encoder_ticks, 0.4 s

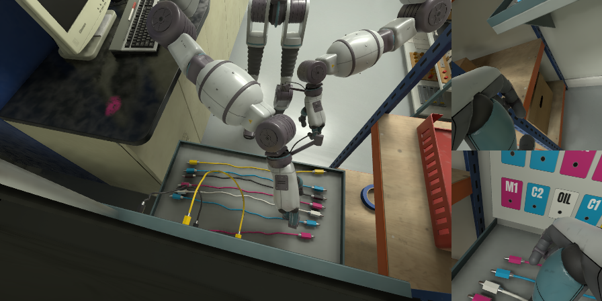R joints 68 17 -78 72 30 -47 81, 832 108 859, 6 40 -92, 99 -11 2, 43, tips 22 10 153, 24 93 138, 9 54 94. L joints 22 42 -60 115 -6 -84 94, 454 176 704, 0 -1 -100, -87 -49 0, 17, tips 24 -32 133, 26 -84 135, 9 -54 93. Torso joints 555. Base. Camera 1015 -30 1539, -45 -14 -88, -15 99 -7
2825,2241,1162,2864,2394,1510,2971,43,22,10,153,24,93,138,9,54,94,2301,2529,1368,3360,1979,1087,3114,17,24,-32,133,26,-84,135,9,-54,93,555,0,0,2048

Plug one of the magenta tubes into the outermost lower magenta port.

2827,2239,1145,2707,2680,1788,2761,20,24,27,133,26,77,135,9,54,93,2302,2529,1368,3360,1979,1087,3113,17,24,-32,133,26,-84,135,9,-54,93,554,0,0,2048
